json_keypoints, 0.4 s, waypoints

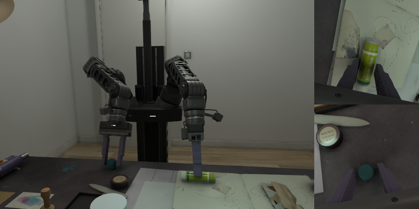R 727 0 23, 43 -2 -90, -6 -100 0, 46. L 787 298 36, 40 6 -91, 92 -1 40, 34. Camera 1437 269 378, -97 -14 -19, -14 99 -2
{"right": {"points": [675.2, 2.9, 131.4, 729.0, 32.9, 23.3, 725.0, -33.0, 23.2]}, "left": {"points": [738.7, 291.2, 145.6, 811.7, 298.0, 46.8, 762.2, 298.6, 25.1]}}

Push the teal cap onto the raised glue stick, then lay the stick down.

{"right": {"points": [677.4, 2.8, 127.4, 731.3, 28.3, 19.5, 727.9, -28.4, 19.3]}, "left": {"points": [740.3, 291.5, 141.9, 813.6, 298.3, 43.3, 764.2, 298.9, 21.4]}}
